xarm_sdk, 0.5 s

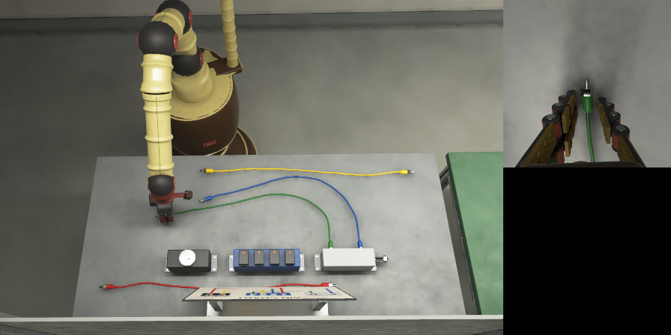R 515 -238 24, -3 -14 -99, -99 17 1, 30. Base. Camera 1115 -87 1546, -40 12 -91, 33 94 -2
arm.set_servo_cartesian([515.2, -238.2, 23.5, 179.6, -8.0, -99.6])
arm.set_gripper_position(196)
base.move(0.0, 0.0, 0.0)

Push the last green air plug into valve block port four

arm.set_servo_cartesian([514.8, -237.9, 22.0, 179.3, -8.0, -99.5])
arm.set_gripper_position(0)
base.move(-0.1, -0.2, 0.0)
